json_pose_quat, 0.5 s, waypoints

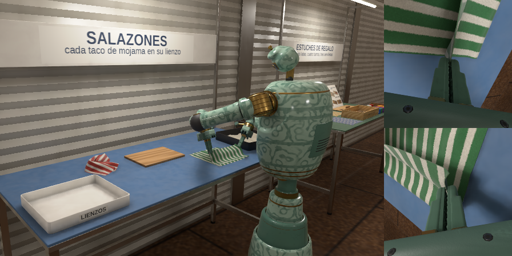R 406 -95 58, 0 61 -79, 44 -71 -55, 2. L 424 157 66, -38 0 -92, -92 -2 38, 2. Base. Camera -795 1474 643, 70 -67 -24, -69 -73 2
{"right": {"position": [0.406, -0.095, 0.058], "rotation": [0.313, -0.922, -0.215, -0.074], "gripper": 0.002}, "left": {"position": [0.424, 0.157, 0.066], "rotation": [0.137, 0.702, -0.685, -0.140], "gripper": 0.002}, "base": [0.000, 0.000, 0.000]}

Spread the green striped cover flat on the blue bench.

{"right": {"position": [0.415, -0.096, 0.038], "rotation": [0.320, -0.942, -0.100, -0.023], "gripper": 0.000}, "left": {"position": [0.438, 0.157, 0.040], "rotation": [0.172, 0.693, -0.677, -0.175], "gripper": 0.000}}
